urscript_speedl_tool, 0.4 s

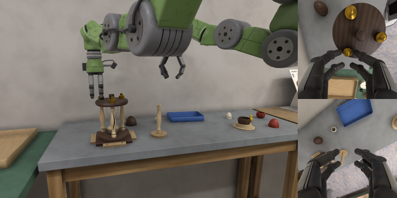R 109 72 919, 0 100 0, 96 0 -29, 37, tips 18 -27 147, 18 26 147, -18 26 147, -18 -26 147. L -222 143 813, 0 100 0, 27 0 -96, 28, tips 18 22 147, 18 -22 147, -18 -14 144, -18 14 144. Base. Camera 334, 0 20 98, 100 1 0

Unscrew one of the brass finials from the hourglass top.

speedl(in_tool([0.000, 0.000, 0.000, 0.00, 0.00, 0.00]), a=5) # right
rq_move(180) # right
set_thumb([0.000, 0.000, 0.000]) # right
set_index([0.000, 0.000, 0.000]) # right
set_middle([0.000, 0.000, 0.000]) # right
set_ring([0.000, 0.000, 0.000]) # right
speedl(in_tool([0.016, -0.035, -0.001, 0.01, 0.00, 2.21]), a=5) # left
rq_move(198) # left
set_thumb([0.000, 0.000, 0.000]) # left
set_index([0.000, 0.000, 0.000]) # left
set_middle([0.000, -0.004, 0.003]) # left
set_ring([0.000, 0.004, 0.003]) # left
set_base([0.000, 0.000, 0.000])
